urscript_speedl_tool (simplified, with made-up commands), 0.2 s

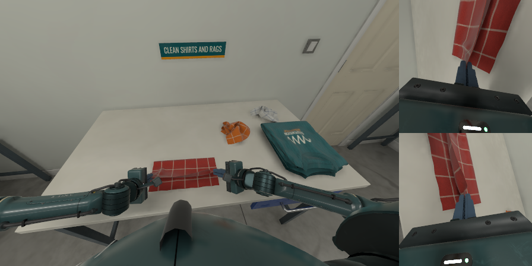R 74 517 308, -60 59 54, -4 -70 71, 2. L -211 518 284, 5 71 70, 5 70 -72, 2. Base. Head -7 43. Camera 1381, 0 68 73, 100 0 0

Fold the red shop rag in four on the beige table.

right: speedl(in_tool([-0.001, -0.036, 0.003, 0.01, -0.40, -0.03]), a=5)
right: rq_move(255)
left: speedl(in_tool([-0.002, 0.045, -0.003, 0.04, -0.04, -0.04]), a=5)
left: rq_move(254)
set_base([0.000, 0.000, 0.00])
set_head([0.00, 0.00])
